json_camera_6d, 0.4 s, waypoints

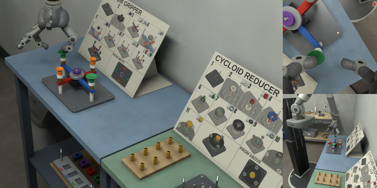R -330 -172 1752, -8 83 55, -99 -10 2, 47, tips 0 -36 160, 30 125 157, 0 33 160, -30 125 157. Camera 962, 5 -83 -55
{"arm": {"position": [-0.330, -0.172, 1.752], "rotation": [-0.072, 0.547, -0.834, -0.994, -0.105, 0.018], "gripper": 0.047, "thumb": [0.000, -0.036, 0.160], "index": [0.030, 0.125, 0.157], "middle": [0.000, 0.033, 0.160], "ring": [-0.030, 0.125, 0.157]}}

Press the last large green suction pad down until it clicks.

{"arm": {"position": [-0.325, -0.226, 1.699], "rotation": [-0.068, 0.545, -0.836, -0.992, -0.130, -0.004], "gripper": 0.047, "thumb": [0.000, -0.036, 0.158], "index": [0.030, 0.124, 0.157], "middle": [0.000, 0.034, 0.160], "ring": [-0.030, 0.125, 0.157]}}
